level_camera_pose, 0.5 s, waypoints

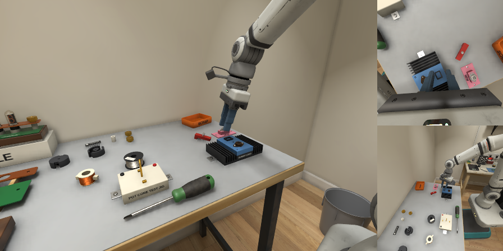R 111 201 538, -23 97 4, -13 -7 99, 30. Base. Camera 1107, -1 35 94, 100 3 0
R528550385477597504487493599030 B500500500

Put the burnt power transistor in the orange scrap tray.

R536551374498600500456499590030
